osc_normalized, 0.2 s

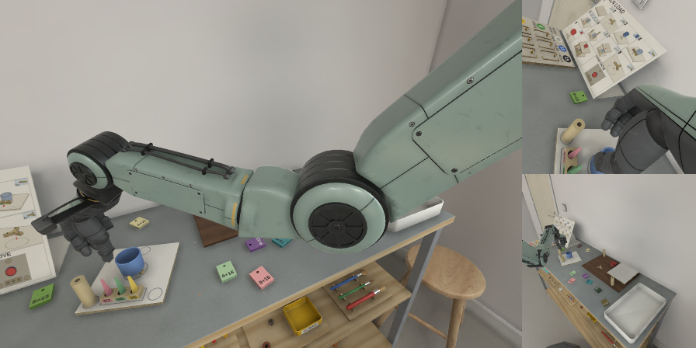R 568 550 139, 3 1 -100, 79 61 3, 36, tips 19 28 149, 30 84 150, 8 84 150, -13 48 79. Base. Camera 77 376 500, 81 -36 -46, -43 -90 -5

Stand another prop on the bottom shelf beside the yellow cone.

[0.034, -0.288, -0.002, -0.009, 0.008, -0.073, 0.36, 0.000, 0.000, 0.000, 0.000, 0.000, 0.000, 0.000, 0.000, 0.000, 0.000, 0.000, 0.000, 0.000, 0.000, 0.000]
